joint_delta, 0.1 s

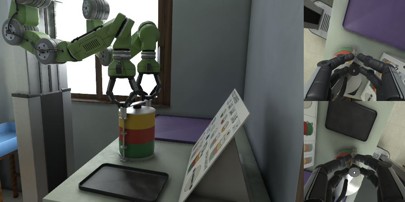R joints -1 -24 78 58 123 144 -82, 467 -190 222, 0 0 -100, -90 -43 0, 5, tips 19 -12 143, 18 9 142, -18 19 146, -18 -20 146. L joints -26 -4 57 62 116 152 -12, 473 7 223, 0 0 -100, 90 43 0, 5, tips 18 13 143, 18 -8 142, -18 -19 146, -18 19 146. Torso joints 837. Base. Camera 878 -874 384, -40 90 -19, 91 40 1

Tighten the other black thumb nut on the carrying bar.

R502503455567453558761499t500500500i500499500m500489496r500512496 L506497547434546444230499t500500500i500501500m500513496r500488496 B500500500
